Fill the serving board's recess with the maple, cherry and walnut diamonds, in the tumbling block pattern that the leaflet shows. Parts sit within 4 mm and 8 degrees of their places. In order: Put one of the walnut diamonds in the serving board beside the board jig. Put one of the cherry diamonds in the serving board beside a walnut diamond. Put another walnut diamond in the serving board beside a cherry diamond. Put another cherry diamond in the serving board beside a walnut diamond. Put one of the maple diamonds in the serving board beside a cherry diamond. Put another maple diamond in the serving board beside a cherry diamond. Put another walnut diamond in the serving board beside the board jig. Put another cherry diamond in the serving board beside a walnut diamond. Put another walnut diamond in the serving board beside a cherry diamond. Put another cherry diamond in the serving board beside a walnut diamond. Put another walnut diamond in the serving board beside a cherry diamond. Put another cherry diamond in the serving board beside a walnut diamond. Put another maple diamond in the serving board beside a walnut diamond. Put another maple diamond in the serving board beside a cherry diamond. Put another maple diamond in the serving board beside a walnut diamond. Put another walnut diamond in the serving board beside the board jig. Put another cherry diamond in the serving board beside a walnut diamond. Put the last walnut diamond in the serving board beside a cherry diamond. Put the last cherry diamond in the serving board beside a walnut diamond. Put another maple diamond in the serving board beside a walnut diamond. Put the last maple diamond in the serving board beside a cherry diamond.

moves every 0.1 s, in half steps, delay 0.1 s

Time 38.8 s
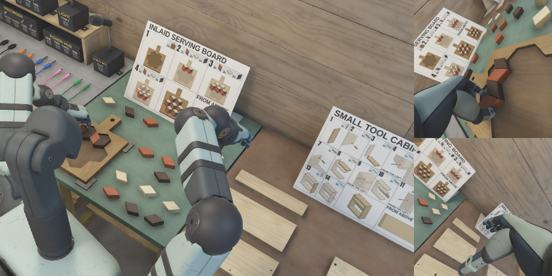C547 R534705429500600500567500574080t513490603i518589604m503590605r489590602e519653342 L421781507500600500412500453015t513480604i513442605m506462553r491464547e403680458

Lt500501500i500499500
hold
Lt500501500
Lt500501500i500499500
Lt500502500i500498500
Lt500505500i500495500m500500502r500501502
Lt500504500m500501505r500501504
Li500497500m500502506r500502506
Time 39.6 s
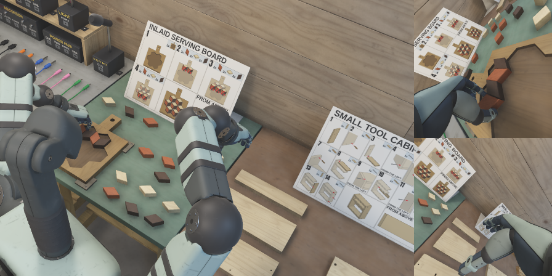C547 R534705429500600500567500574080t513490603i518589604m503590605r489590602e519653342 L421781507500600500412500453022t513485604i513437605m506463554r491465548e403680458

Lm500501506r500502505
Lm500500505r500501505
hold
hold
